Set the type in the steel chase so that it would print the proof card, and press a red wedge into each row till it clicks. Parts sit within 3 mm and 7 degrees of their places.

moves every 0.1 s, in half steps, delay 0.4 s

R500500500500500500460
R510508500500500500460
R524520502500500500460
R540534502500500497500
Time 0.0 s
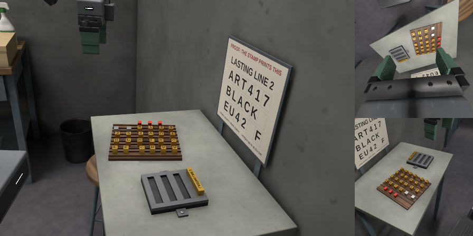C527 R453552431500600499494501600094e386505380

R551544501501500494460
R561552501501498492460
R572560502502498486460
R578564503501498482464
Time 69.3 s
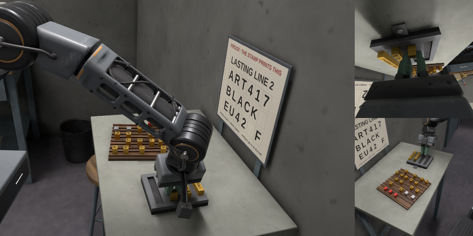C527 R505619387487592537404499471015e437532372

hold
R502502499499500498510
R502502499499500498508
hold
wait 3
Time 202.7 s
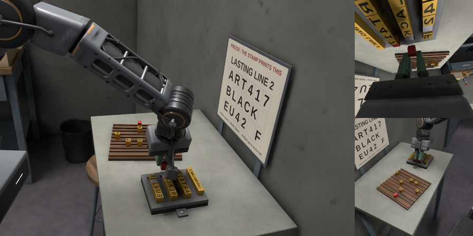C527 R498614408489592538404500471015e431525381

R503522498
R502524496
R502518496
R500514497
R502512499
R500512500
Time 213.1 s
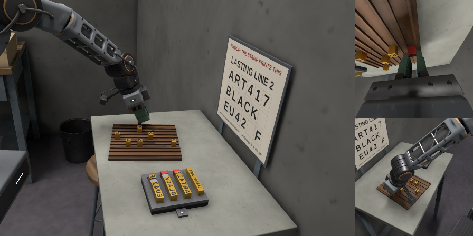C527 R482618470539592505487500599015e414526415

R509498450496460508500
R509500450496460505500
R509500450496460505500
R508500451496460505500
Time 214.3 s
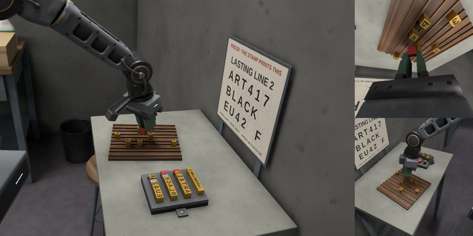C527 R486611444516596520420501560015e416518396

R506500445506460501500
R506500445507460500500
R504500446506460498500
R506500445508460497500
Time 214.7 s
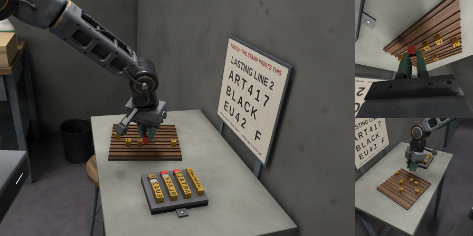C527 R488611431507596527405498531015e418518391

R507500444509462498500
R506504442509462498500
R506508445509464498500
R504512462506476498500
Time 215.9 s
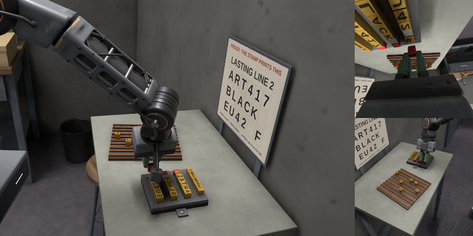C527 R490614405489592537404500470015e426521379

R502512499
R502524499
R502526496
R502518496
R500512497
R500512497
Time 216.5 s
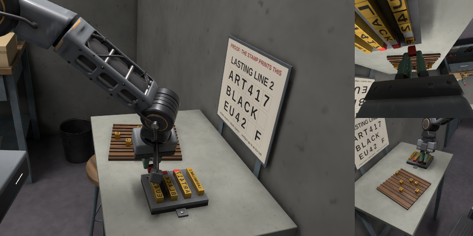C527 R490616405489592537404500470015e426521379

R500512500
R500510500
hold
hold
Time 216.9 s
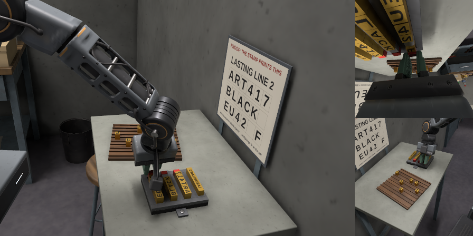C527 R491620405489592537404500471015e428523379

R501506502500500500510
R500506503500500500508
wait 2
R500500500
hold
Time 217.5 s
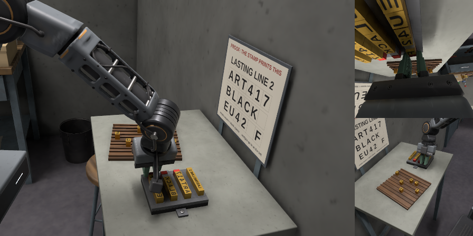C527 R491621404489592537404500471015e429523379

R500492500
R498478501
R498474501
hold
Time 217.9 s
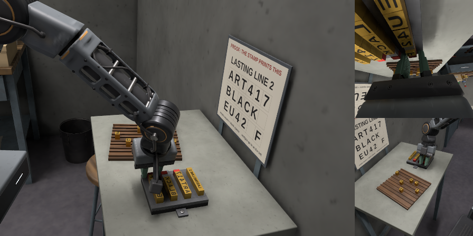C527 R491621405489592537404500471023e429524380

hold
hold
R500500500502500499477
hold
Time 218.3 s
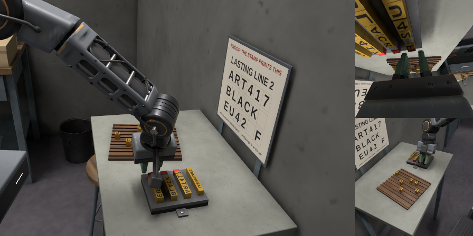C527 R490618405489592537404500471023e428522379

hold
hold
hold
hold
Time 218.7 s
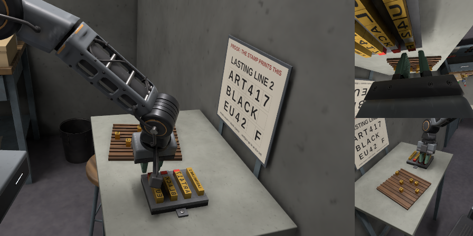C527 R490618405489592538404501471023e427522379

hold
hold
R500504500
R500510500
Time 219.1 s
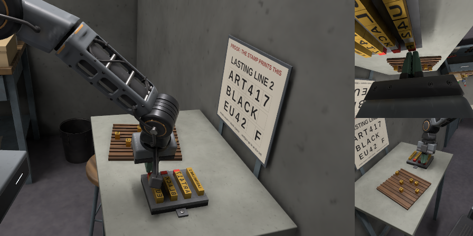C527 R490618405489592538404501471000e427522379

R500512500
hold
hold
R500514500
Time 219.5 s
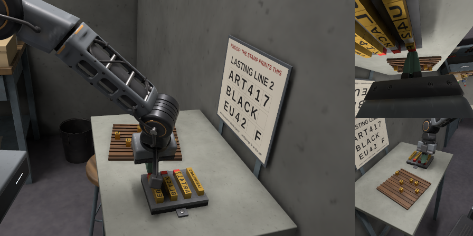C527 R490618405489592538404501471000e428522379

R500520500
R500528500
R500534500500500503500
R500534500
R500532500
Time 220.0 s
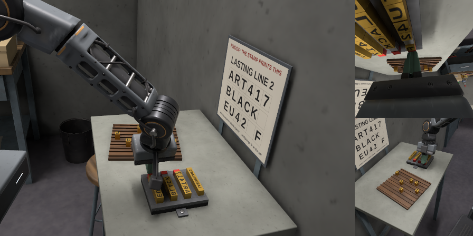C527 R490619405490592538404501471000e428522379

R500520500
R500508500
R500504500
hold
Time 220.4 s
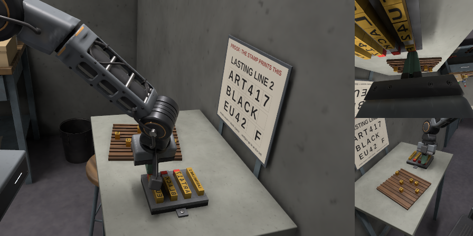C527 R490619405490592537404501471000e429523379

hold
R500482500500500500540
R498456501500500500540
R494432505500500500540
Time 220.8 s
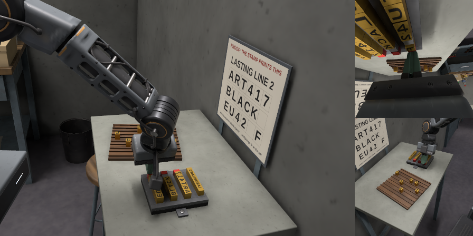C527 R490619405489592537404500471000e428523379

R484422512500500500540
R463422531500500500540
R441430548500500500540
R427440559500500500540
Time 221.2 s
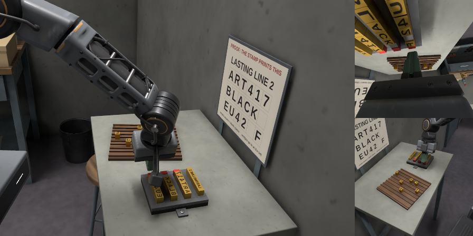C527 R490615405489592537404500471000e426521379

R423450564501500502540
R430460559501500502540
R439468552501500502540
R452474539500498500539
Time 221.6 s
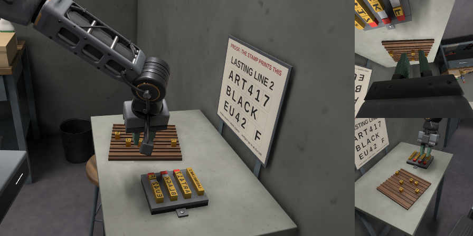C527 R483599411489592537404501471028e414513380

R465480530
R479490516501500502500
R494496505
hold
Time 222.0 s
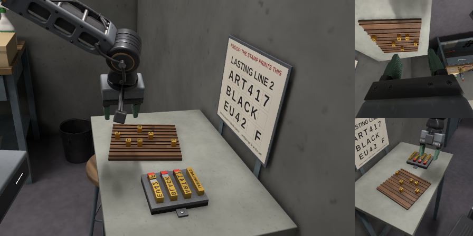C527 R468590423489592537404500471064e400508381

hold
hold
hold
hold
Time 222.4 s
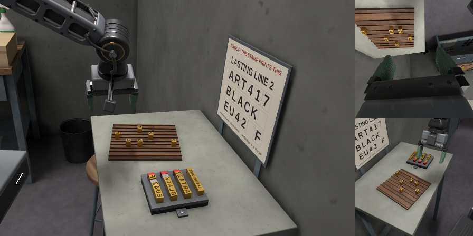C527 R463587427489592538404500471094e396507381

hold
hold
hold
hold
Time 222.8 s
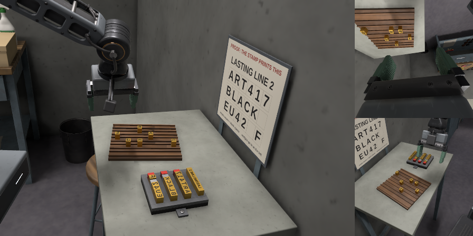C527 R463587427489592538404500471094e396507381

hold
hold
hold
hold
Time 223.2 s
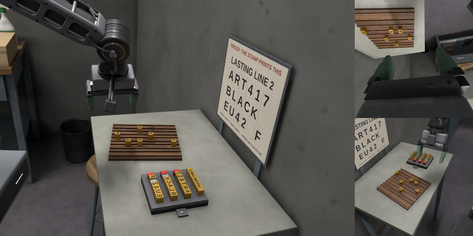C527 R463587427489592538404500471094e396507381

done
